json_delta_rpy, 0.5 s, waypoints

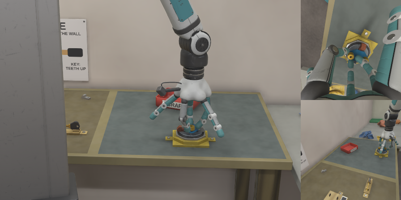R 193 -506 59, 0 0 -100, 70 -72 0, 25, tips 0 -21 147, 112 -36 130, 12 17 147, -12 16 147, -112 -36 130. Camera -1098 -96 647, 91 -20 -35, -21 -98 1

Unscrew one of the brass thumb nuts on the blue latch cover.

{"arm": {"position": {"x": 0.4, "y": -0.6, "z": 0.3}, "rotation": {"roll": 0.0, "pitch": 0.2, "yaw": -59.5}, "thumb": {"thumb_x": 0.0, "thumb_y": -0.1, "thumb_z": 0.0}, "index": {"index_x": 0.1, "index_y": -0.1, "index_z": 0.0}, "middle": {"middle_x": -0.2, "middle_y": 0.1, "middle_z": 0.3}, "ring": {"ring_x": 0.0, "ring_y": 0.2, "ring_z": 0.0}, "little": {"little_x": -0.1, "little_y": -0.1, "little_z": 0.0}}}
